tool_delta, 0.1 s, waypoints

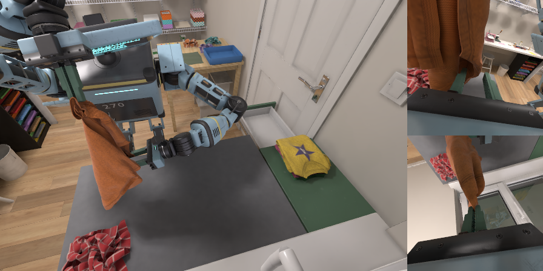R -274 240 341, 23 82 -53, 96 -8 28, 4. L -269 568 410, -96 21 -21, -21 -1 98, 38. Base. Camera 1553, 0 73 69, 100 0 0

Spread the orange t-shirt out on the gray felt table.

R500499500499500500496 L503500513501501500500 B500500500
